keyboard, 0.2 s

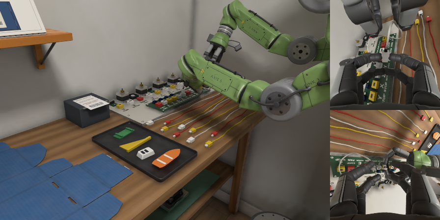R 179 263 1018, -42 85 -31, -28 -45 -85, 38, tips 18 -31 147, 18 22 146, -18 21 147, -18 -18 147. L 129 329 1009, 15 53 83, 75 49 -45, 10, tips 18 13 131, 18 -13 130, -18 -6 130, -18 6 130. Base. Camera 416, 1 41 91, 100 -1 0

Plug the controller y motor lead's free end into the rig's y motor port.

L> x10
